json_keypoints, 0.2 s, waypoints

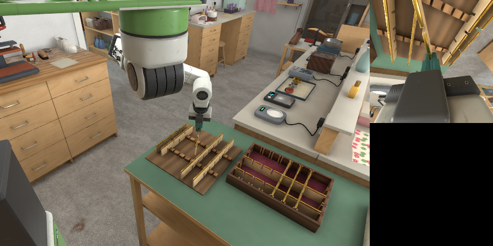R 624 245 964, 10 15 -98, -82 57 0, 4. Base. Camera 151 -481 1616, 39 71 -59, 89 -45 4
{"arm": {"points": [612.6, 227.2, 1082.1, 634.2, 238.1, 964.0, 614.7, 251.7, 964.1]}, "base": [0.0, 0.0, 0.000]}

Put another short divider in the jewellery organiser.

{"arm": {"points": [627.6, 205.4, 1081.8, 645.4, 220.6, 963.7, 627.2, 229.0, 963.7]}, "base": [0.0, -0.1, 0.000]}
